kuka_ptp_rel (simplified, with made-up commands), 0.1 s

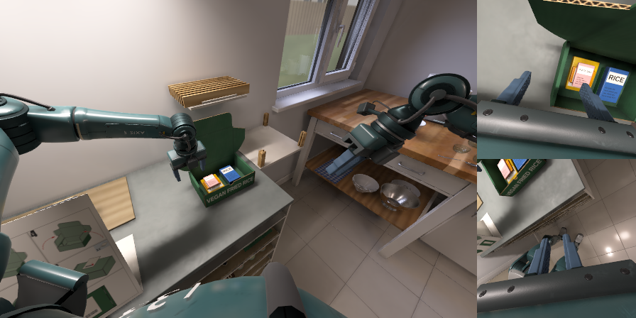R joints 91 53 -78 104 -72 83 -155, 452 -163 276, 1 41 -91, 46 -81 -36, 22. L joints 102 49 -115 102 -99 75 -79, 495 274 142, 16 16 -97, 73 -69 0, 83. Torso joints 499. Base. Head 12 40. Camera 113 17 557, 75 16 -64, 20 -98 0

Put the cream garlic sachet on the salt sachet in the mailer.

L: PTP_REL {A1 1.25, A2 4.65, A3 -0.40, A4 3.89, A5 -1.09, A6 1.06, A7 -0.39}
